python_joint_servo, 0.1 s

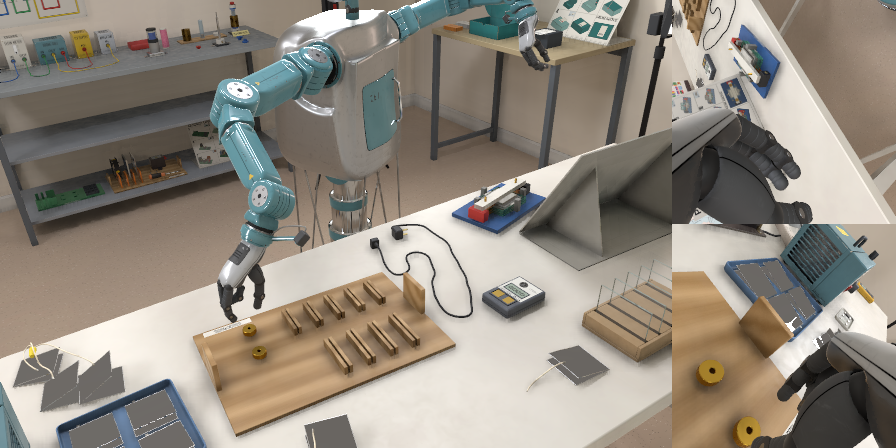R joints 61 96 -85 66 65 -62 94, 224 -810 71, 1 0 -100, -32 -95 -1, 25, tips 15 20 124, 15 74 125, 7 44 74. L joints 122 75 -105 107 102 -63 -78, 496 368 271, 61 29 -73, 0 93 36, 22, tips 15 -28 124, 24 -65 125, 7 -66 125. Torso joints 389. Base. Camera 872 -1502 785, -46 74 -50, 87 50 -6
right.servo_j([1.062, 1.680, -1.489, 1.155, 1.133, -1.085, 1.643])
right.gripper.move(0.025)
right.move_thumb(0.015, 0.020, 0.124)
right.move_index(0.015, 0.074, 0.125)
right.move_middle(0.007, 0.044, 0.074)
left.servo_j([2.131, 1.315, -1.838, 1.866, 1.778, -1.101, -1.361])
left.gripper.move(0.022)
left.move_thumb(0.015, -0.028, 0.124)
left.move_index(0.024, -0.065, 0.125)
left.move_middle(0.007, -0.066, 0.125)
torso.move(0.389)
base.move(0.000, 0.000, 0.000)

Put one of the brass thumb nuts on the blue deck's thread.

right.servo_j([1.040, 1.655, -1.513, 1.139, 1.132, -1.057, 1.673])
right.move_thumb(0.015, 0.019, 0.124)
right.move_index(0.015, 0.075, 0.125)
left.move_thumb(0.015, -0.029, 0.124)
left.move_middle(0.007, -0.065, 0.125)
